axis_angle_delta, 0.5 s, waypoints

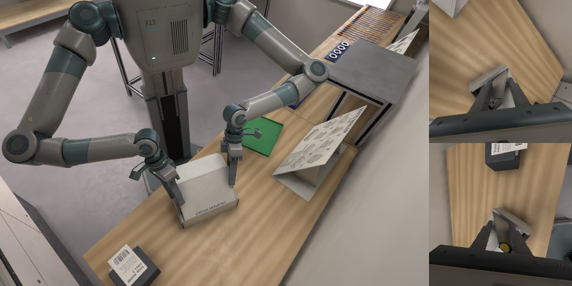R 566 -146 142, 38 16 -91, -85 -32 -41, 47. L 566 75 143, 38 -16 -91, 86 -30 41, 46. Base. Camera 943 -199 954, -54 28 -79, 40 91 4

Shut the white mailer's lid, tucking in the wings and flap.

right position: -0.2 0.0 -2.7; rotation: 0.81 0.21 -0.55 0.3; gripper: 4.6
left position: -0.3 0.0 -2.9; rotation: 0.19 0.95 0.25 0.3; gripper: 4.5
base: 0.0 0.0 0.0
